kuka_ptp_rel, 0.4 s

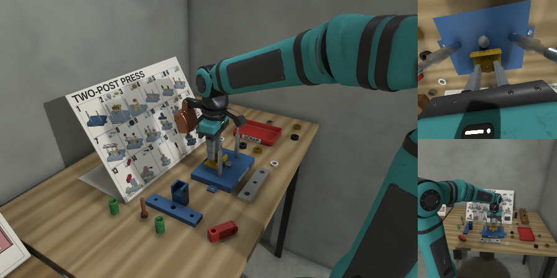R joints 44 -9 122 0 66 -33, 404 -330 52, 0 0 -100, 18 98 0, 28. Camera 245 383 530, 20 -84 -51, -97 -24 1

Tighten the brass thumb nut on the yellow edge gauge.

PTP_REL {A1 0.21, A2 -0.10, A3 0.10, A4 0.45, A5 -0.25, A6 45.09}
GRIP(18.8)
